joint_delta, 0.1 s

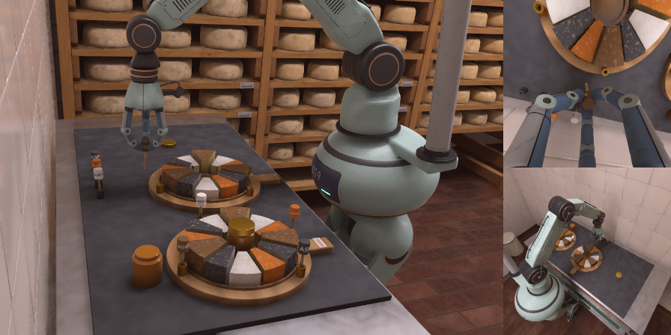R joints 5 35 91 2 48 -84, 533 -44 941, -1 2 -100, 21 98 2, 14, tips 0 -13 146, 14 8 146, -13 8 146. Torso joints 293. Base. Camera 699 1046 1359, -34 -85 -39, -94 34 8

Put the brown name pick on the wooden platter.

R469484553505468526486t500512494i484491491m515491491 B500500500
